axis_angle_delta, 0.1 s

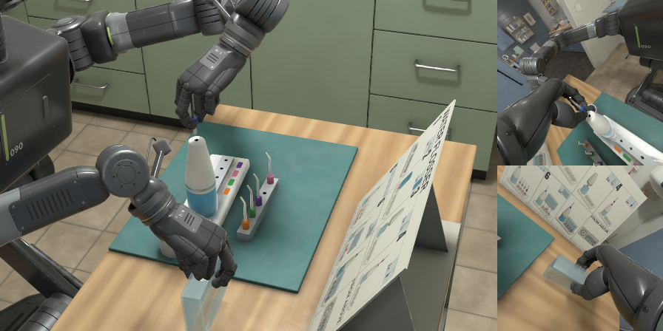R 603 -180 108, 0 0 -100, 98 19 0, 28, tips 15 24 124, 24 67 126, 6 67 125, -10 43 56, -22 42 51. L 469 37 234, -16 -7 -98, 33 93 -12, 4, tips 15 -38 124, 24 -56 125, 6 -57 125, -10 -43 56, -22 -42 51. Base. Camera 1083 -901 954, -39 70 -60, 89 45 -4

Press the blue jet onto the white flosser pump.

right position: 0.0 0.0 0.0; gripper: 1.4; thumb: 0.2 1.5 -0.3; index: -0.2 -0.7 -0.2; middle: 0.0 -0.8 -0.3; ring: 0.0 -0.1 0.0; little: 0.0 0.0 0.0
left position: 0.0 0.0 0.0; gripper: 0.0; thumb: 0.1 -2.2 -0.9; index: -0.3 1.2 -0.5; middle: 0.0 1.2 -0.6; ring: 0.0 0.0 0.0; little: 0.1 0.1 0.1
base: 0.0 0.0 0.0
